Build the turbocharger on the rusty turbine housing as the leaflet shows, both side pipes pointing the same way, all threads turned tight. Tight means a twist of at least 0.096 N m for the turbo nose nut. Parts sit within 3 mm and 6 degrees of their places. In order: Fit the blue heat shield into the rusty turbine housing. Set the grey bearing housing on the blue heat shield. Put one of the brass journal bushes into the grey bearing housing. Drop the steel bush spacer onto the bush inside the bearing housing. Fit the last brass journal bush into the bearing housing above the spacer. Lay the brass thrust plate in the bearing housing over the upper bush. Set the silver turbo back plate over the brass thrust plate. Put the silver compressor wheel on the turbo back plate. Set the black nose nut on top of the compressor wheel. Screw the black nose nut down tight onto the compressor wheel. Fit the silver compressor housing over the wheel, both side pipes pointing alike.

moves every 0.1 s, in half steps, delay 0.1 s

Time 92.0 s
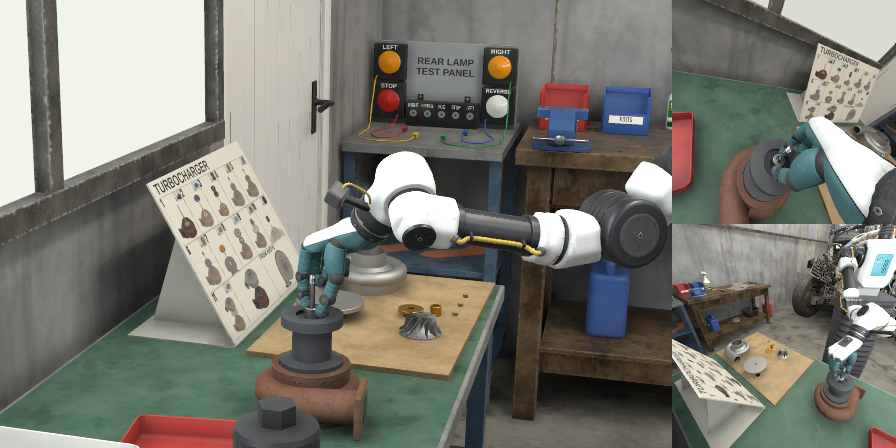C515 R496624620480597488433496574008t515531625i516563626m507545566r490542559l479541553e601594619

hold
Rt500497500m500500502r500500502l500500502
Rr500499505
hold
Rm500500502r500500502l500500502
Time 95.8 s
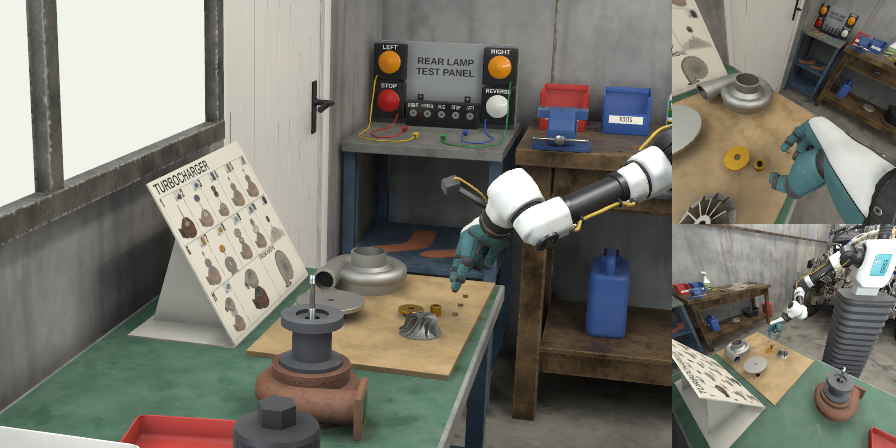C515 R555644719466594501503500600021t515521625i516572626m506543574r490541565l479539559e649582707

hold
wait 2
R498496497
R496498498
hold
hold
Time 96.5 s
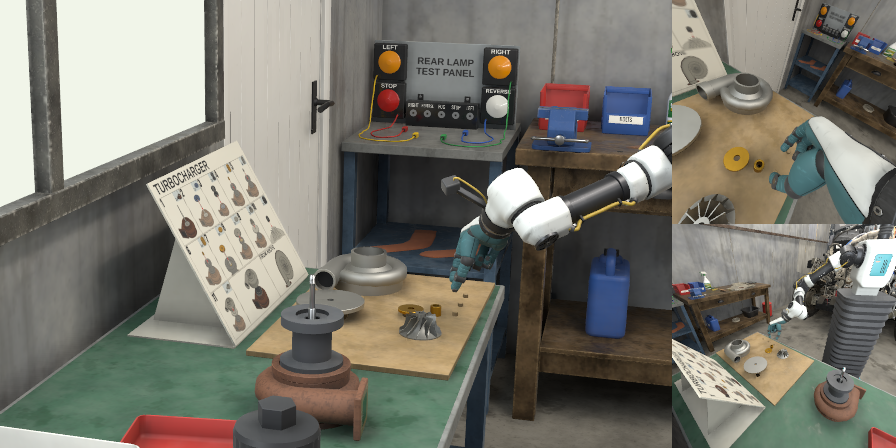C515 R555644719466594501503500600021t515521625i516572626m506543574r490541565l479539559e649582707

R501496497
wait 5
R482512497
R466528497
R462540495
R469538495
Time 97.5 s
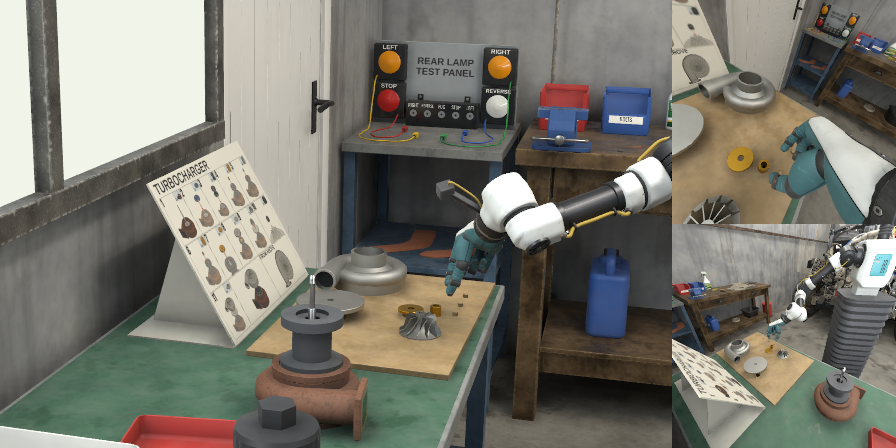C515 R552647719466594501503500600021t515521625i516572626m506543574r490541565l479539559e647589702

R482534494
R493528497
R502516499
hold
R499496498
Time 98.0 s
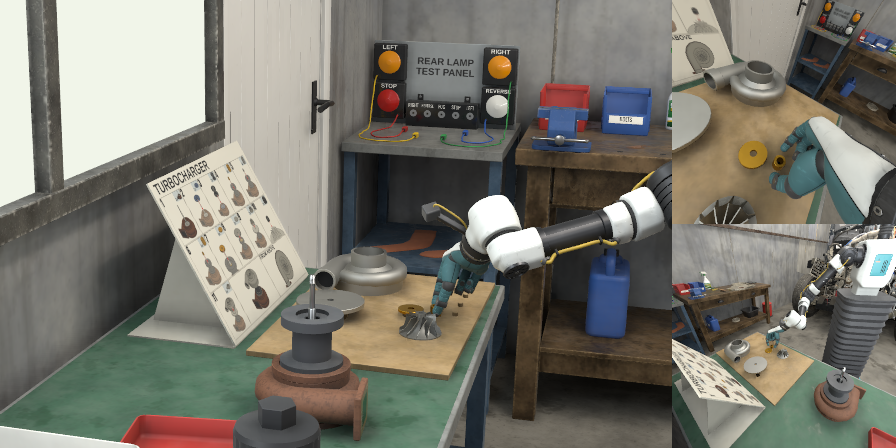C515 R548656719466594501503500600021t515521625i516572626m506543574r490541565l479539559e644598692

Rt500506500i500493500
Rt500512500i500487500
Rt500512500i500487500
Rt500510500i500493500
Rt500501499i500497499
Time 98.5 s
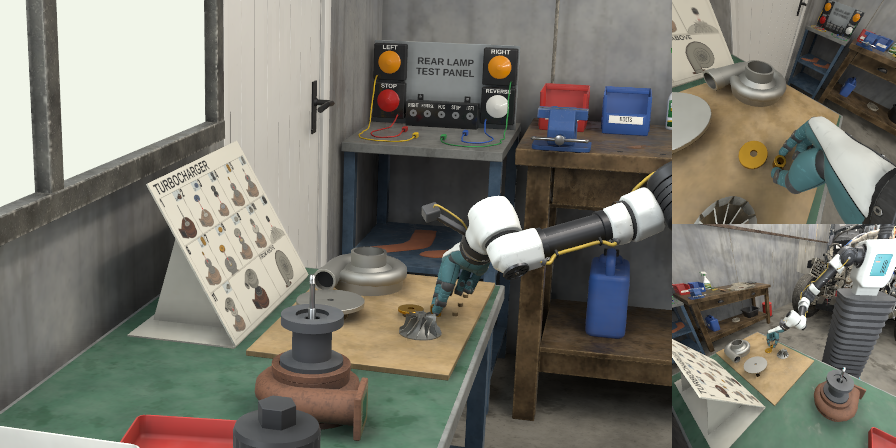C515 R547656719466594501503500600008t515530625i515562626m506543574r490541565l479539559e644598692

Rt500504498i501492497m500500499
Rt501508497i502488496m500500497r500500497l500500497
Rt501512496i502488496l501500497
R501496497t501513496m500500497r500500497
Rm500500497r500500497l501501498
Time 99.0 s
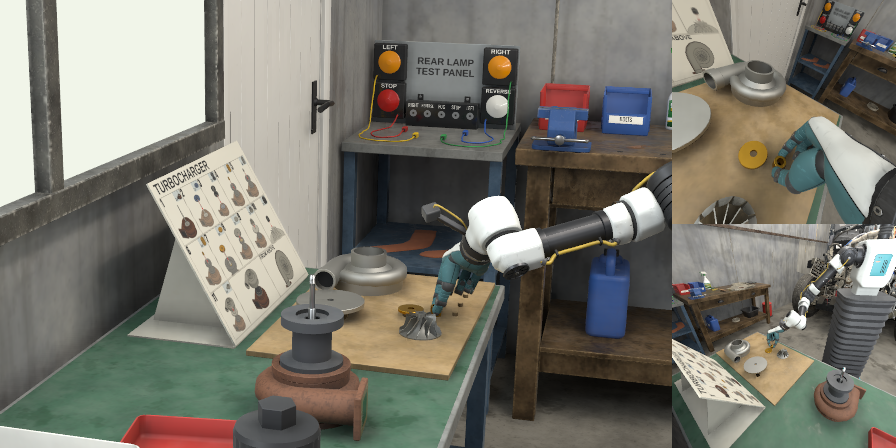C515 R547656719466594501503500600007t515530624i516560625m507544572r490541563l479539557e644598692

Rm500500497l500500498
Rt502511497m500500497r500500497l500500498
Ri502488496m500500497r500500497l500500498
hold
R501482497t502512497m500500497r500501497l500501498
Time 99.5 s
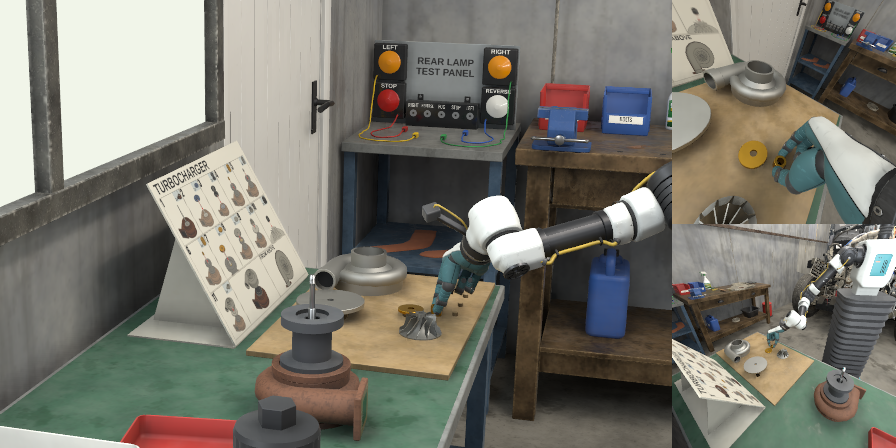C515 R548656719466594501503500600006t515531624i516560625m507544568r490541559l479540554e644598692

R501456497
R494434487500498500500m500500497
R487426471500494500500m500501498r499501499l500501499
R473430444500488500500
R460444422500482500500
